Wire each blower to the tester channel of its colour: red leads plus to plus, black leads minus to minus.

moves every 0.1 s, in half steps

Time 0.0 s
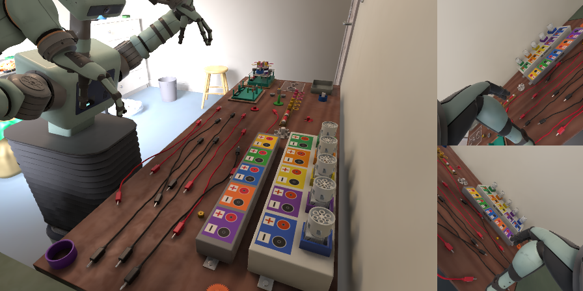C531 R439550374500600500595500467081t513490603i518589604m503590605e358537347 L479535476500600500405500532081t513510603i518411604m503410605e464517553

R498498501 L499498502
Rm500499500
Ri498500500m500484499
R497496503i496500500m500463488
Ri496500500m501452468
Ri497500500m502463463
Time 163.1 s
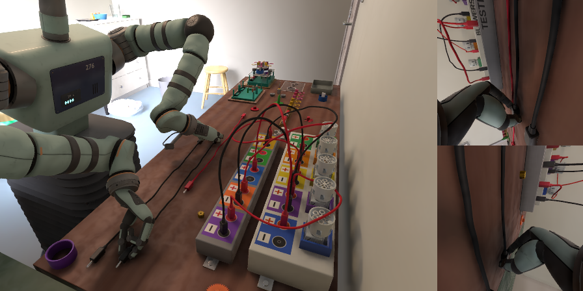C531 R455607330474566429593498463002t512528605i513550606m505537562e410537317 L496607438528566570406502535003t513473604i514452606m506463562e484524463

R498488501t501509497i501491497 Lt501493498i501506498
Rt501507498i501494498m500500497 Lm500500497
Rm500500497 L496496501m500500497
R499496502
R499494502i501493498m500500497 L499494502i501507497m500500497
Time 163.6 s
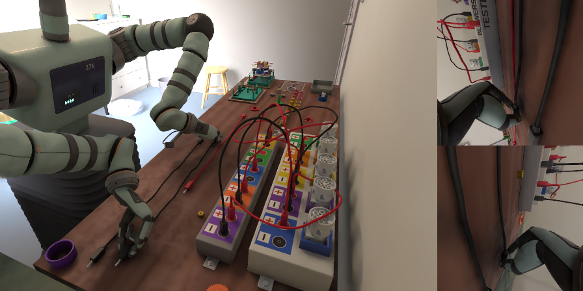C531 R455606330474566429593498463002t512529604i513550605m505537558e410536317 L496606438528566570406502535002t513472604i514451606m506463557e484523463

R499482504t500508497i501492497 L498474499498500501500t501493498i501508497
R500466506502500499500m500500497 L496450495494502500500t501491498i501509497m500500498
R500452508508498493500t501508497 L494428493483504499500m500500498
R500444508516498489500 L494416493470506498500e505452565
R500438508519498486500m500501498 L495414491465506500500t501489496i502511496m500499498e505456574
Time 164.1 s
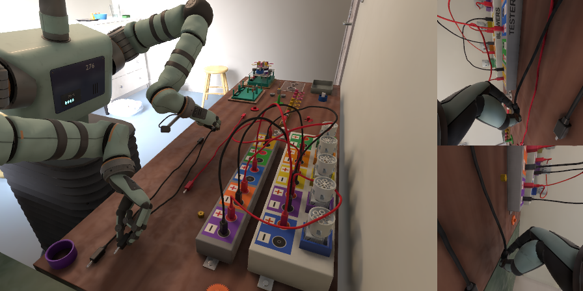C531 R456597331477571434593496464002t512529604i513549605m505537555e405530315 L495592436530574560407507537002t513472605i514452605m506463554e484513471

R500436508521496486500e452462485 L499416488464506498500t501487495i502513495e501462573
R502438506521496486500t501509497i501492497 L500418485464508498500t501485495i502515494e496466570
R504436505520498484500t501508498i501493498 L501416481464508498500t502484494i503517493e493470567
R504436507520498484500 L501420477464506498500t502486495i503515494e495482562
R504436507521496486500 L503422474464506498500t501488496i500513495
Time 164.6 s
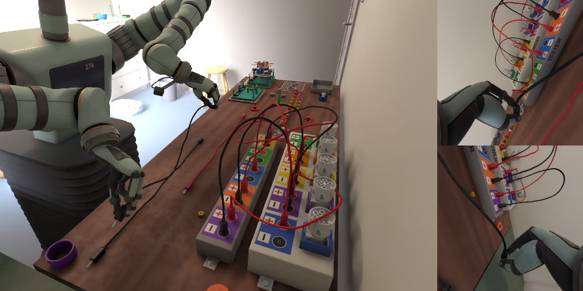C531 R457581333491585449593489465002t512529604i513550605m505538553e391521312 L496570430534590529410521538000t511470604i521453605m506462553e482503490

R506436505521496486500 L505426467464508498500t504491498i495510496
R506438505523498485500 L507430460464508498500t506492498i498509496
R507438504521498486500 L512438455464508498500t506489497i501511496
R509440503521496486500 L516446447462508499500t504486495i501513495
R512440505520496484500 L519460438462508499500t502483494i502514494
